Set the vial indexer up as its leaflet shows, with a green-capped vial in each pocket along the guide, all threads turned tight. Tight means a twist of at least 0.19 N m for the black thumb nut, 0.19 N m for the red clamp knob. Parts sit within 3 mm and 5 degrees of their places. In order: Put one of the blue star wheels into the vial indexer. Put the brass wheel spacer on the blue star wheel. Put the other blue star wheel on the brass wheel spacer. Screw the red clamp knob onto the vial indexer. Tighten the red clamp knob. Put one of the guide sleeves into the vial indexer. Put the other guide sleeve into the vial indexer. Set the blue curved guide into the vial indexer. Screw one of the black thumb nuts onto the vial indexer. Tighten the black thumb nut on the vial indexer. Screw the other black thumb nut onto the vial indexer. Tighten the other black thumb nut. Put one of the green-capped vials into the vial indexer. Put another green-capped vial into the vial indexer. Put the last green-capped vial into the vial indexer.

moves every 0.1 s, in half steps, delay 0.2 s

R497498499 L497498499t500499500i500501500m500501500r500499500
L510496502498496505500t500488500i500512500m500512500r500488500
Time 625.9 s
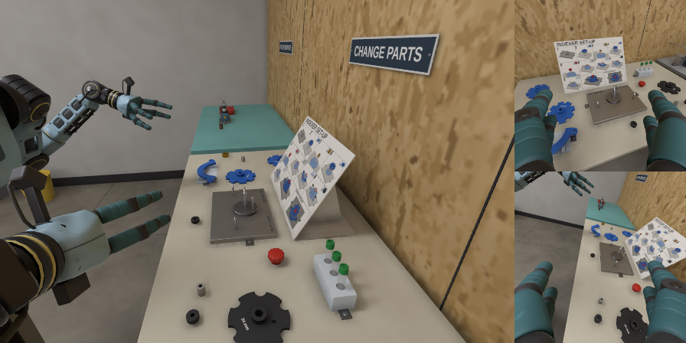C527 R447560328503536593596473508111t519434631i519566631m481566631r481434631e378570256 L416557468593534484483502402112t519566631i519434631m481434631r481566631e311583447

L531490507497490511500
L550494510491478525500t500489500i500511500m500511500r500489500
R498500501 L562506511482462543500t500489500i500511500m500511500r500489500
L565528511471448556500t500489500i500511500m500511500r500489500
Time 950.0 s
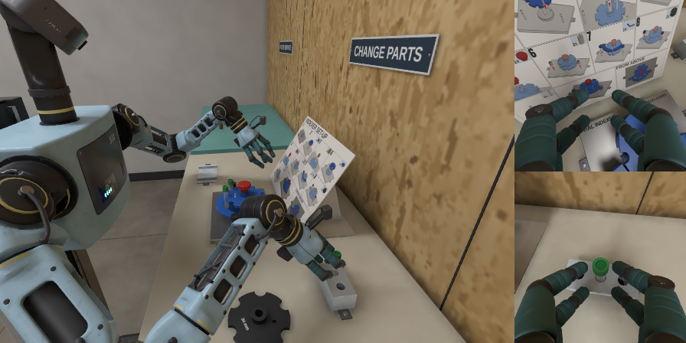C527 R538612361567572518526500403027t518478631i519522631m481522631r481478631e456596293 L506593459562577483474500404027t519521631i519478631m481479631r481522631e415595493

Rt500505500i500496500m500496500r500505500
Rt501500500i500500499m500496500
Ri500500499m500496500r500505500
Rm500496500r500505500
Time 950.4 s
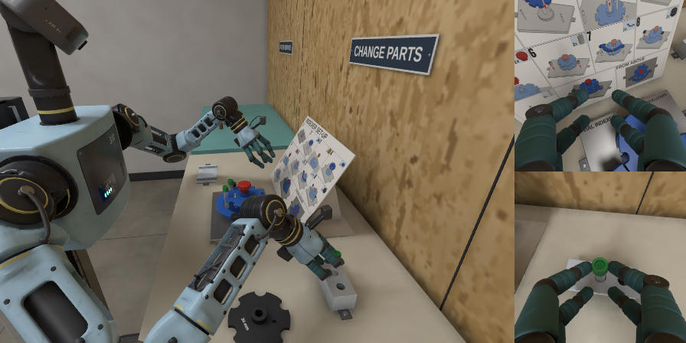C527 R538612361567572518526500403017t518484631i519517631m481517631r481484631e456596293 L506593459562577483474500404027t519521631i519478631m481479631r481522631e415595493

Rm500496500r500505500
Rt499500500i500501500m500496500r500505500
Rm500496500r500505500
Rm500496500r500505500
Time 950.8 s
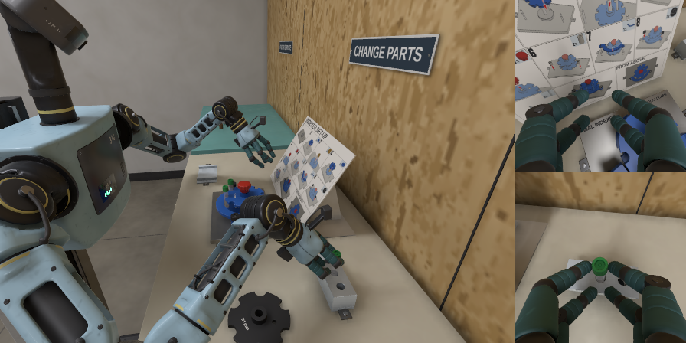C527 R538612361567572518526500403018t519482631i519517631m481512631r481490631e456596293 L506593459562577483474500404027t519521631i519478631m481479631r481522631e415595493

Rm500496500r500504500
Rm500496500
Rm500496500
Rt500505498i500494498m500494497r500507496
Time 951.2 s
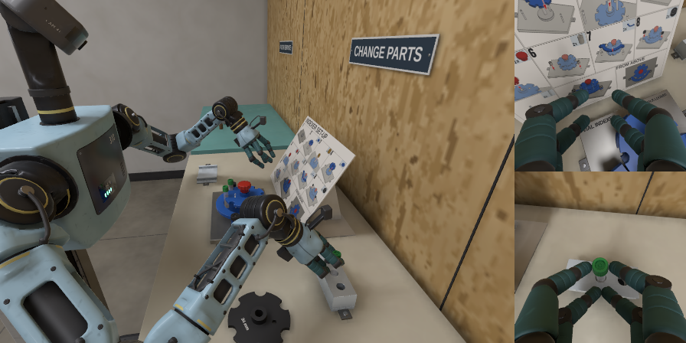C527 R538612361567572518526500403019t518482631i519518631m481508631r481494632e456596293 L506593459562577483474500404027t519521631i519478631m481479631r481522631e415595493

Rt500505500i500496501m500496500r500502500
Rt500505500
Rt500503499i500495498m500493497r500507497
Rt500507496i500486494m500486492r500515492
R497496499t500511494i500480490m500480488r500521488
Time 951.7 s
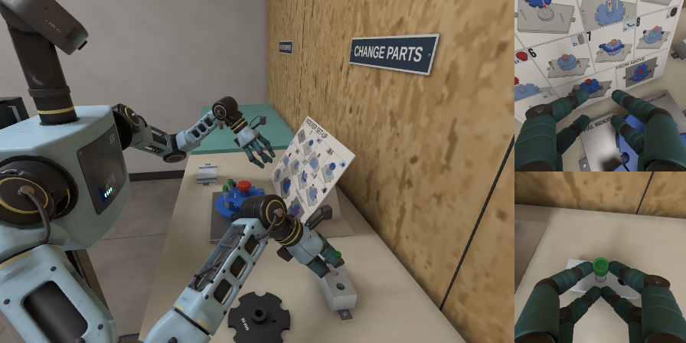C527 R538612361567572518526500403016t518485632i519518632m481507632r481493632e456596293 L506593459562577483474500404027t519521631i519478631m481479631r481522631e415595493

R497480499m500481489
R497460499t500512496i500482492m500481490r500520489
R499444498
R500434500
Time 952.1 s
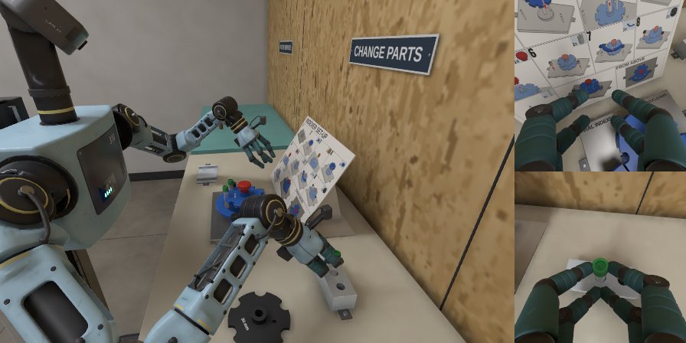C527 R538612361567572518526500403014t518485630i519515630m481506631r481495631e456596293 L506593459562577483474500404027t519521631i519478631m481479631r481522631e415595493

R500434500
R498440501e523476506
R497458499
hold
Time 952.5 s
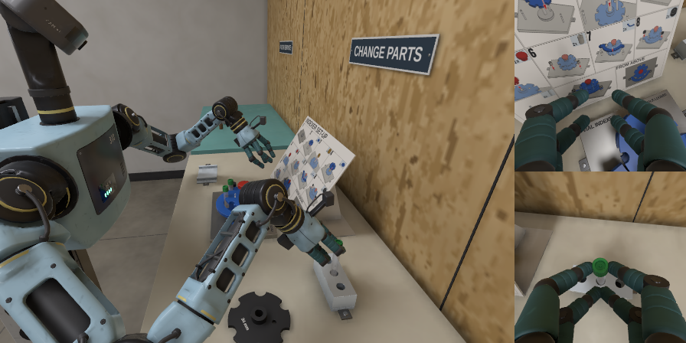C527 R538602361567572518526500403014t518485631i519515630m481506631r481495631e460593294 L506593459562577483474500404027t519521631i519478631m481479631r481522631e415595493

hold
hold
hold
hold
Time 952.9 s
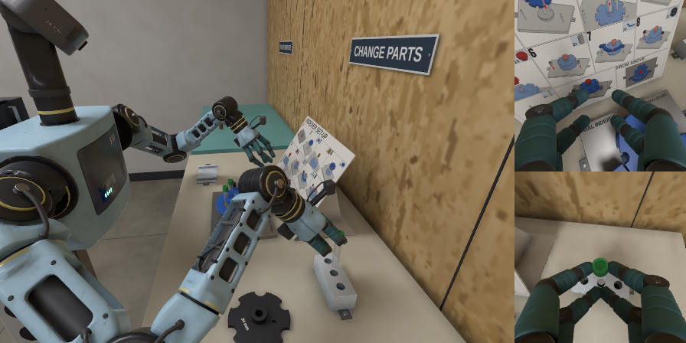C527 R538598361567572518526500403014t518485631i519515630m481506631r481495631e461591294 L506593459562577483474500404027t519521631i519478631m481479631r481522631e415595493

R484482513500498500500
R466470529500494500500
R437466560500486500500
R409474586500476500500
R390482605500466500500
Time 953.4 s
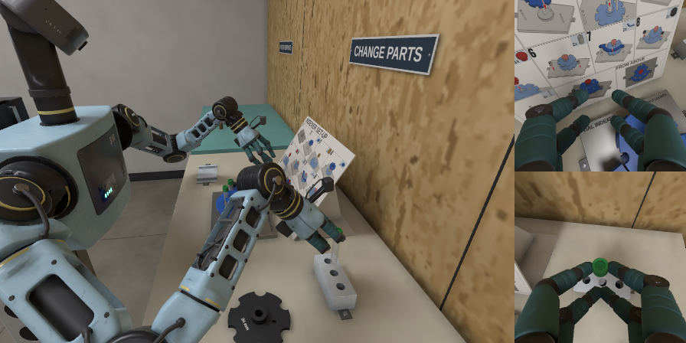C527 R536596363567572519528500404014t518485631i519515630m481506631r481495631e462591296 L506593459562577483474500404027t519521631i519478631m481479631r481522631e415595493

R379488613500458500500e510510540
R376490617499454503500e512508545
R374490618499452503500e515506551
R374486618501452502500
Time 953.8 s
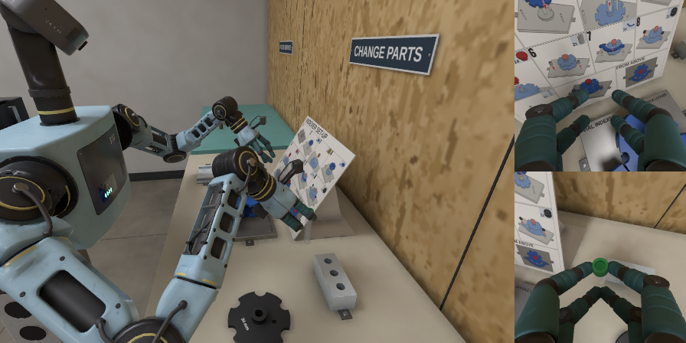C527 R520593379563572530543500410014t518485631i519515630m481506631r481495631e463593301 L506593460562577483474500404027t519521631i519478631m481479631r481522631e415595493

R374484618501452502500
R375482619501452502500
R375482619500452500500
R376484617500456500500
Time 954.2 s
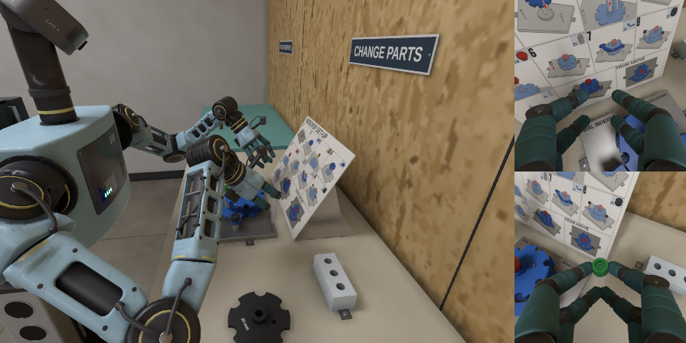C527 R503591395555572543562500421014t518485631i519515630m481506631r481495631e465594308 L506593459562577483474500404027t519521631i519478631m481479631r481522631e415595493

R382490611500462500500e510492592
R404504588501474502500
R429518562501484502500
R459522533
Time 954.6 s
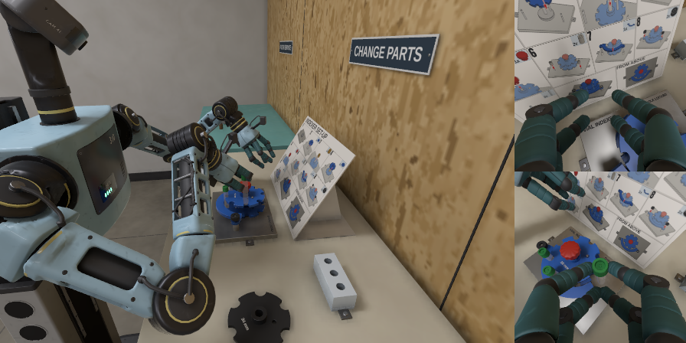C527 R485589414543572553578499437014t518485631i519515630m481506631r481495631e467594322 L506593460562577483474500404027t519521631i519478631m481479631r481522631e415595493

hold
R491506505
hold
hold
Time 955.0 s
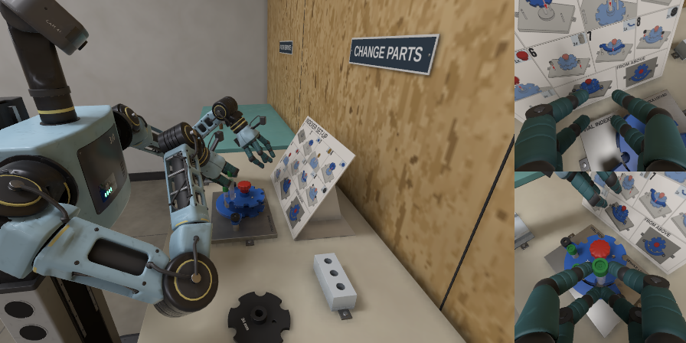C527 R476592422539573556582500443014t518485631i519515630m481506631r481495631e467594329 L506593460562577483474500404027t519521631i519478631m481479631r481522631e415595493

hold
R497504499502500499500
R497508499
R497514499
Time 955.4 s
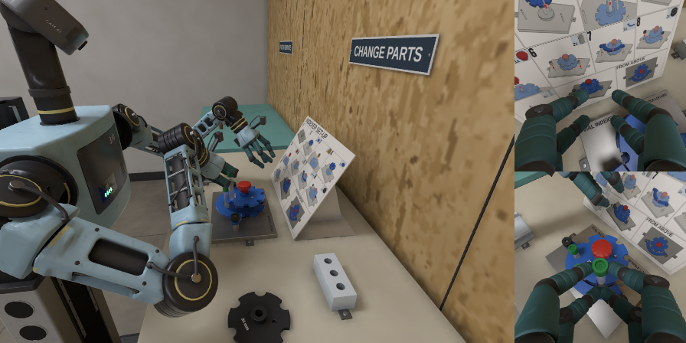C527 R476592422539573557582500443014t518485631i519515630m481506631r481495631e467594329 L506593460562577483474500404027t519521631i519478631m481479631r481522631e415595493

R497520499
R497520499
R497522499
R498526496
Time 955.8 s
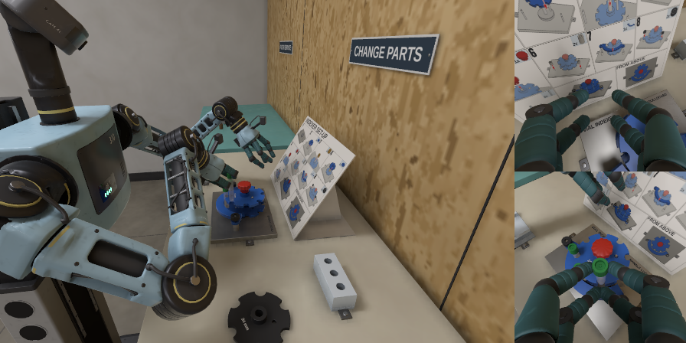C527 R475594423539572557582500443014t518485631i519515630m481506631r481495631e466595328 L506593460562577483474500404027t519521631i519478631m481479631r481522631e415595493

R498532496
R498538496
R497540499
R498542496
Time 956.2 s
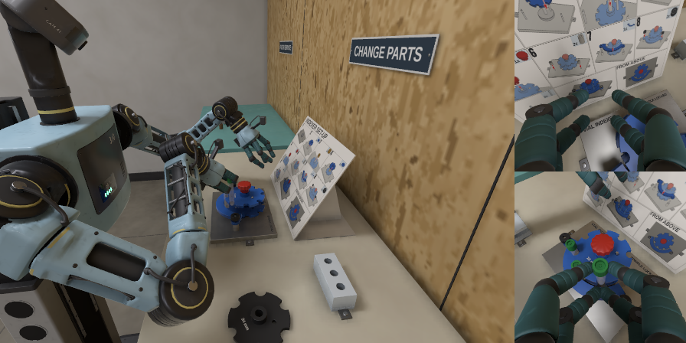C527 R475598423539572557582500443014t518485631i519515630m481506631r481495631e464598326 L506593460562577483474500404027t519521631i519478631m481479631r481522631e415595493

R498542496
R498542496e491512478
R496540497
R499532498
